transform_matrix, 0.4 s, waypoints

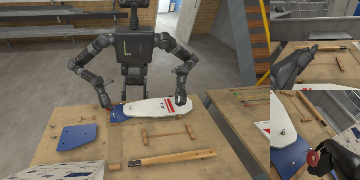R 350 -189 106, -2 1 -100, 85 52 -1, 34, tips 15 13 124, 15 80 125, 6 44 64, -10 42 57, -22 41 52. L 376 270 221, 24 -52 -82, -91 -42 0, 0, tips 64 -96 80, 23 -80 104, 5 -84 111, -13 -78 106, -32 -69 91. Base. Camera 926 22 863, -71 -1 -70, -2 100 0
right matrix: -0.521 0.853 -0.017 0.350 0.854 0.521 0.007 -0.189 0.015 -0.011 -1.000 0.106; gripper: 0.034; thumb: 0.015 0.013 0.124; index: 0.015 0.080 0.125; middle: 0.006 0.044 0.064; ring: -0.010 0.042 0.057; little: -0.022 0.041 0.052
left matrix: 0.342 -0.909 0.237 0.376 -0.747 -0.416 -0.519 0.270 0.570 0.000 -0.821 0.221; gripper: 0.000; thumb: 0.064 -0.096 0.080; index: 0.023 -0.080 0.104; middle: 0.005 -0.084 0.111; ring: -0.013 -0.078 0.106; little: -0.032 -0.069 0.091
base: 0.000 0.000 0.000

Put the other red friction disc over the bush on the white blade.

right matrix: -0.349 0.937 0.034 0.312 0.932 0.350 -0.092 -0.037 -0.099 0.000 -0.995 0.102; gripper: 0.019; thumb: 0.015 0.020 0.124; index: 0.015 0.073 0.125; ring: -0.011 0.042 0.057; little: -0.021 0.041 0.052
left matrix: 0.342 -0.909 0.237 0.376 -0.747 -0.416 -0.519 0.271 0.570 0.000 -0.822 0.221; index: 0.023 -0.079 0.105; middle: 0.005 -0.084 0.112
